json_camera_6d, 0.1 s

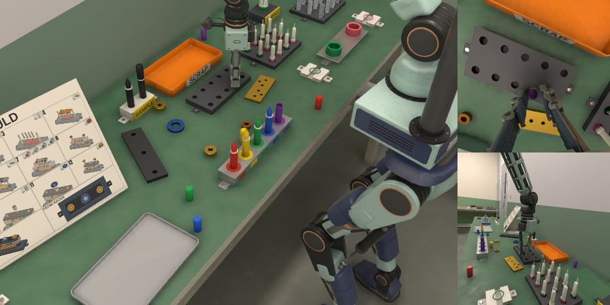R 18 -223 1661, -1 71 70, -3 -70 71, 27. Base. Camera 1051, 1 -71 -70
{"arm": {"position": [0.018, -0.223, 1.661], "rotation": [-0.999, 0.015, -0.033, -0.034, -0.702, 0.711], "gripper": 0.027}, "base": [0.000, 0.000, 0.000]}

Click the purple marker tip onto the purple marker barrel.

{"arm": {"position": [0.018, -0.223, 1.662], "rotation": [-0.999, 0.014, -0.033, -0.034, -0.702, 0.711], "gripper": 0.007}, "base": [0.000, 0.000, 0.000]}
